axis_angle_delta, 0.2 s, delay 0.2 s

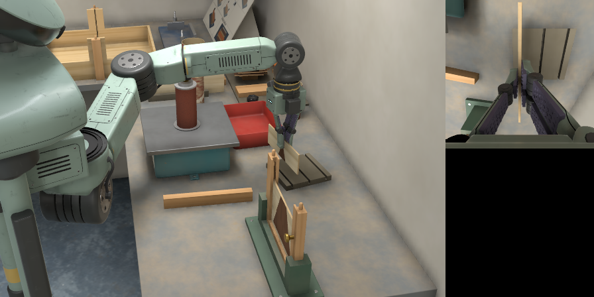R 796 124 114, 0 0 -100, 99 -16 0, 3. Base. Camera -6 -917 889, 44 73 -52, 86 -51 0

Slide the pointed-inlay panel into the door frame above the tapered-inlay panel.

position: -2.0 -2.6 8.8; rotation: 0.05 0.06 -1.00 3.1; gripper: 0.0
